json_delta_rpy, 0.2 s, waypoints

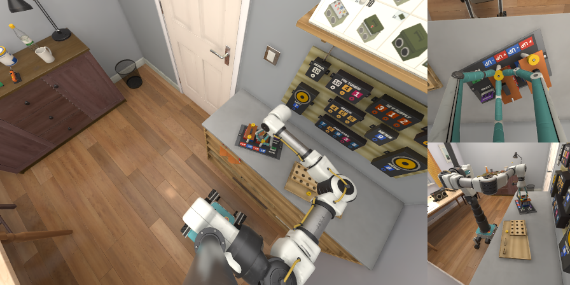R 573 71 91, 0 0 -100, 61 79 0, 18, tips 0 -15 198, 13 8 198, -13 7 198. Base. Camera 51 34 1044, 31 26 -92, 63 -77 0

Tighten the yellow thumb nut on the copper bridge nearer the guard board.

{"arm": {"position": {"x": -0.2, "y": 0.2, "z": 0.2}, "rotation": {"roll": 0.0, "pitch": 0.0, "yaw": -1.0}, "grip": 0.01, "thumb": {"thumb_x": 0.0, "thumb_y": 16.8, "thumb_z": -5.8}, "index": {"index_x": -22.1, "index_y": -13.4, "index_z": -9.1}, "middle": {"middle_x": 21.9, "middle_y": -12.1, "middle_z": -9.3}}, "base": {"forward": 0.0, "left": -0.1, "turn_left": 0.0}}
